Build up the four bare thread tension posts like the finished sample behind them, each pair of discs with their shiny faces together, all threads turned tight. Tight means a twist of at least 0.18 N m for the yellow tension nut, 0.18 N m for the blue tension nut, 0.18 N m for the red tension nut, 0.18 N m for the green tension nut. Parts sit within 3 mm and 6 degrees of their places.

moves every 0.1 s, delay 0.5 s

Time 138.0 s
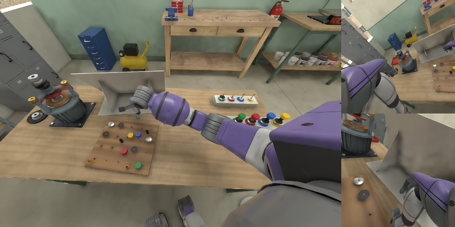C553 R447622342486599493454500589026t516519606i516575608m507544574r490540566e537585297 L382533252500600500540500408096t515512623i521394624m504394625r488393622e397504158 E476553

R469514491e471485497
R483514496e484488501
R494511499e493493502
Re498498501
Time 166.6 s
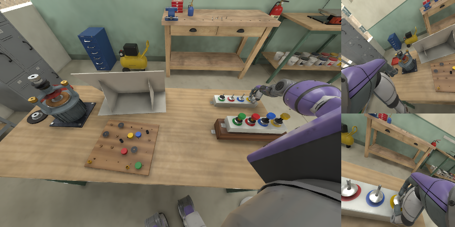C553 R623629374485599505532500595015t517525607i517567608m506544567r490542559e605554282 L382533252500600500540500408096t515512623i521394624m504394625r488393622e397504158 E476553

R500499500r500499503
R500494500
R500486500
R500475500
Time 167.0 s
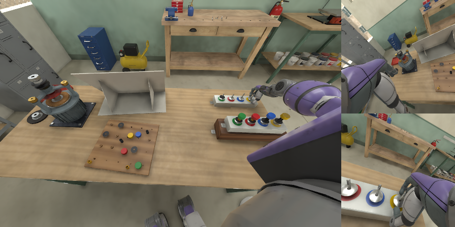C553 R623629374484599505532500595024t516519607i517574608m506543569r490541561e605554282 L382533252500600500540500408096t515512623i521394624m504394625r488393622e397504158 E476553

R498467500
R491470500e511463500
R481481499
R468490498499499501500
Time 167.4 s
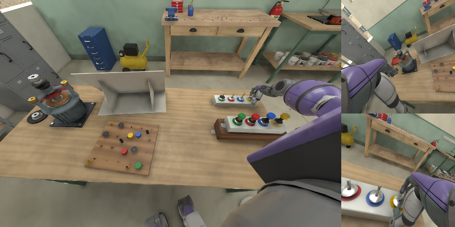C553 R623628374484599506532500595026t516518607i516576607m506543574r490540565e606553281 L382533252500600500540500408096t515512623i521394624m504394625r488393622e397504158 E476553

R457496496499498501500
R449500496500497500500
R446500496500495500500
R446499496500494501500
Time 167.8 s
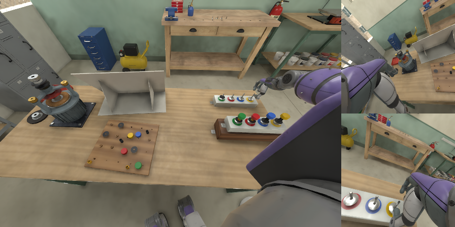C553 R622616374485599506532499595026t516518607i516576607m506543574r490540566e610541280 L382533252500600500540500408096t515512623i521394624m504394625r488393622e397504158 E476553

R447500495500493501500
R445501494500492501500
R445501493500491500500
R447500493500491500500e493528501
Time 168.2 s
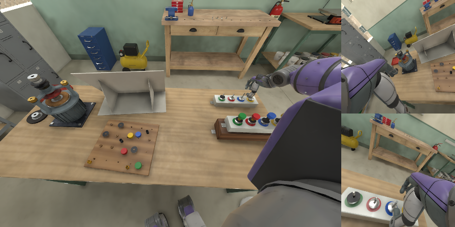C553 R605614373485599505529500596026t516518607i516576607m506543574r490540566e611529282 L382532252500600500540500408096t515512623i521394624m504394625r488393622e397504158 E476553

R447501492500492500500e490527504
R445502490500492501500
R446503489500491501500
R448503489500491500500
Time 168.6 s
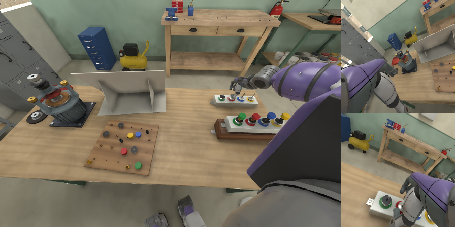C553 R581614371484599503519500598026t516518607i516576607m506543574r490540566e611537281 L382532252500600500540500408096t515512623i521394624m504394625r488393622e397504158 E476553

R446503488500491500500
R447503487500491500500
R447504486500491500500
R448504485500492501500
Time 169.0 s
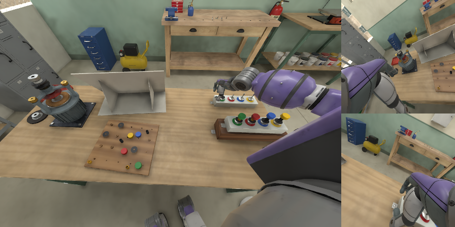C553 R558614367484599501507500600026t516518607i516576607m506543574r490540566e607550282 L382533252500600500540500408096t515512623i521394624m504394625r488393622e397504158 E476553

R447504484500492501500
R448504485500492500500
R448505485500491500500
R448505484500491500500e468516510
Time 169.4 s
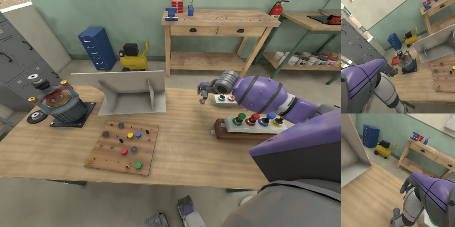C553 R535616362484599499493500600026t516518607i516576607m506543574r490540566e599563285 L382533252500600500540500408096t515512623i521394624m504394625r488393622e397504158 E476553

R448505484500491500500
R449504484500492500500
R448505483499492500500
R447504484500491501500
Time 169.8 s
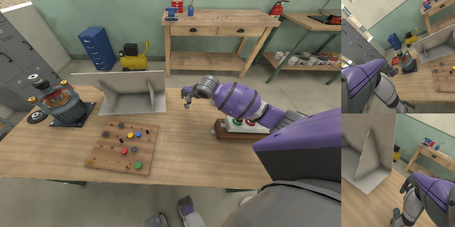C553 R513617356484599497481500598026t516518607i516576607m506543574r490540566e587573289 L382533252500600500540500408096t515512623i521394624m504394625r488393622e397504158 E476553

R447504484500491501500
R449504484500492500500
R449504484500492500500e460504506
R449504484500493500500e460502504
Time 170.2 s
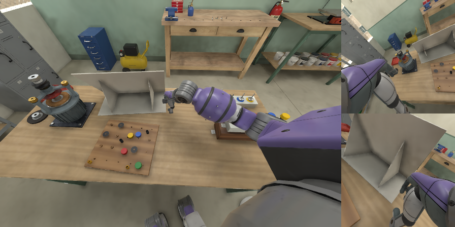C553 R490619350485599495469500595026t516518607i516576607m506543574r490540566e572581293 L382533252500600500540500408096t515512623i521394624m504394625r488393622e397504158 E476553

R448504485500494501500e458501501
R447504484500495501500e456500498
R449506484500497500500e455499495
R455509485e459498492
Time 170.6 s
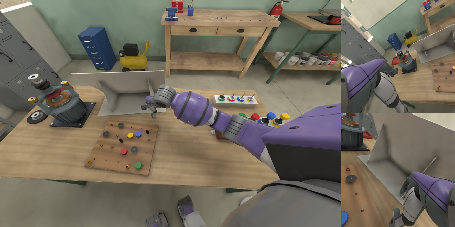C553 R467621343485599493457500590026t516518607i516576607m506543574r490540566e554585295 L382533252500600500540500408096t515512623i521394624m504394625r488393622e397504158 E476553

R461512488e465498491
R475514492
R489513497
R497508499
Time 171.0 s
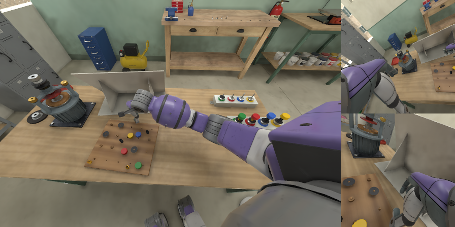C553 R445623336486599491448500586026t516518607i516576607m506543574r490540566e536585296 L382533252500600500540500408096t515512623i521394624m504394625r488393622e397504158 E476553

hold
R500500500
hold
hold
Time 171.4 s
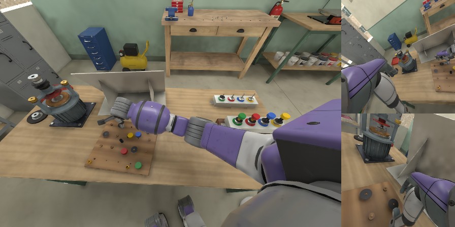C553 R429628331487599491447501585026t516518607i516576607m506543574r490540566e521584293 L382533252500600500540500408096t515512623i521394624m504394625r488393622e397504158 E476553

R500503500
R500506501
R500510501
R500513501
R500512500
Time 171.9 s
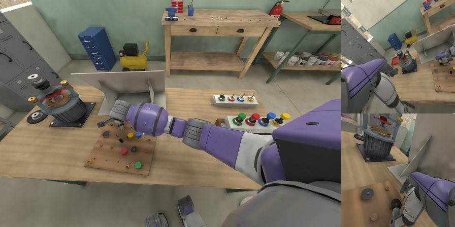C553 R428630331486599491448500585026t516518607i516576607m506543574r490540566e520585293 L382533252500600500540500408096t515512623i521394624m504394625r488393622e397504158 E476553

R501509500
hold
hold
hold
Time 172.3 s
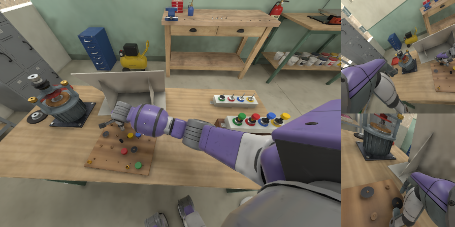C553 R428633331486599491448500585026t516518607i516576607m506543574r490540566e520585292 L382533252500600500540500408096t515512623i521394624m504394625r488393622e397504158 E476553

Rt501505500i500495500
hold
hold
Ri500495501
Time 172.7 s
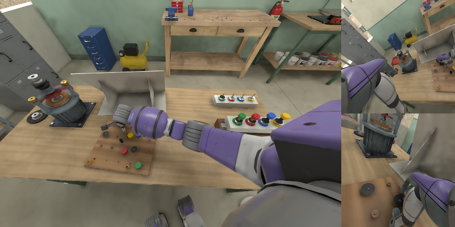C553 R428636331486599491447500585026t516518607i516576607m506543574r490540566e520586291 L382533252500600500540500408096t515512623i521394624m504394625r488393622e397504158 E476553

hold
Rt500502500i501495500
Rt500503500i500499500
Rt500503500
Rt501503500
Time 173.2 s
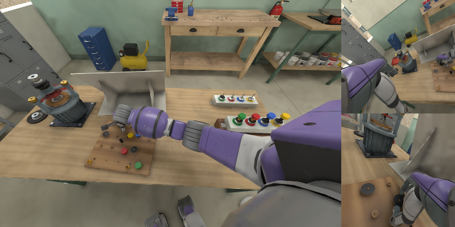C553 R428636331486599491448500585019t517523607i517571607m506543574r490540566e520586291 L382533252500600500540500408096t515512623i521394624m504394625r488393622e397504158 E476553

Rt500500499i500497499
Rt500502499i501494498m500500498r500501498
Rm500500497r500500497
R500499500t500503499m500500497
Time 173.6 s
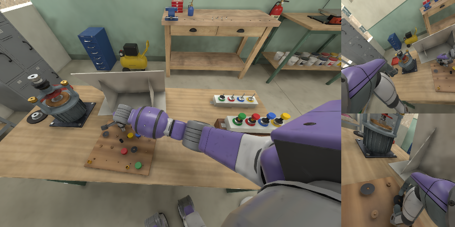C553 R428636331486599491448500585015t517525607i517567608m506543574r490540566e520586291 L382533252500600500540500408096t515512623i521394624m504394625r488393622e397504158 E476553

R500498500m500500497r500500497
R500494500m500500497r500500497
R500490500m500500497r500500497
R500489500
